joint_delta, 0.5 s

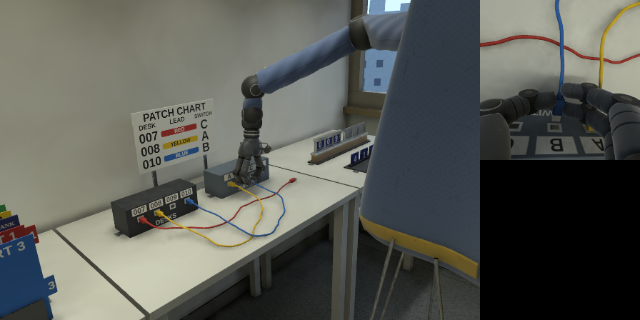R joints 94 36 -116 92 -61 7 51, 807 -210 45, -2 13 -99, -9 99 13, 5, tips 0 -16 158, 15 10 160, -15 13 160. Torso joints 700. Base. Camera -127 712 565, 69 -65 -31, -70 -72 -5

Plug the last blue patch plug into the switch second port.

R499500502492505507485495t500515491i500486492m500485492 B500500500
